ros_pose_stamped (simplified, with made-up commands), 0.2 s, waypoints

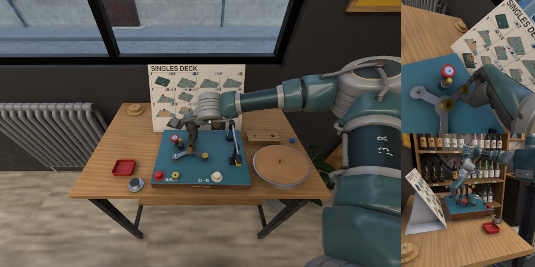R 568 -106 883, -1 0 -100, 97 23 -1, 13, tips 14 28 125, 15 66 125, 7 45 63, -10 43 56, -22 42 51. Base. Camera 132 -25 1345, 68 -18 -71, -26 -97 0
pose: {position: {x: 0.5679, y: -0.1056, z: 0.8828}, orientation: {x: -0.619, y: -0.786, z: 0.004, w: 0.003}}
gripper: {position: 0.0128}
thumb: {thumb_x: 0.0139, thumb_y: 0.0278, thumb_z: 0.1247}
index: {index_x: 0.0152, index_y: 0.0663, index_z: 0.1253}
middle: {middle_x: 0.0070, middle_y: 0.0448, middle_z: 0.0629}
ring: {ring_x: -0.0098, ring_y: 0.0429, ring_z: 0.0563}
little: {little_x: -0.0217, little_y: 0.0415, little_z: 0.0510}
base: {forward: 0.0000, left: 0.0000, turn_left: 0.000}

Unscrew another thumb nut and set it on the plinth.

pose: {position: {x: 0.5675, y: -0.1049, z: 0.8826}, orientation: {x: -0.778, y: -0.628, z: 0.006, w: -0.001}}
gripper: {position: 0.0154}
thumb: {thumb_x: 0.0142, thumb_y: 0.0256, thumb_z: 0.1246}
index: {index_x: 0.0152, index_y: 0.0687, index_z: 0.1253}
middle: {middle_x: 0.0069, middle_y: 0.0444, middle_z: 0.0634}
ring: {ring_x: -0.0099, ring_y: 0.0430, ring_z: 0.0561}
little: {little_x: -0.0215, little_y: 0.0411, little_z: 0.0514}
